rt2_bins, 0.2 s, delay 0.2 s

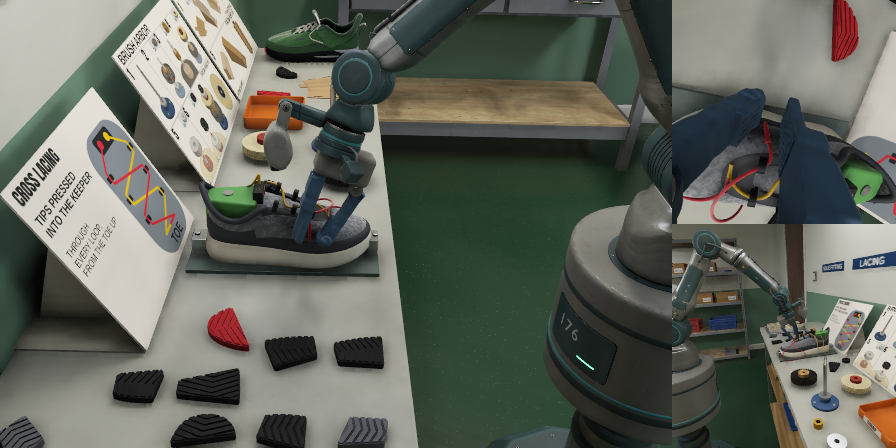R 597 -160 938, 39 11 -91, 88 -32 34, 20. Base. Camera 849 650 1502, -29 -79 -54, -94 34 2

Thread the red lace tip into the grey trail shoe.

0 128 128 128 128 128 128 198 128 128 128
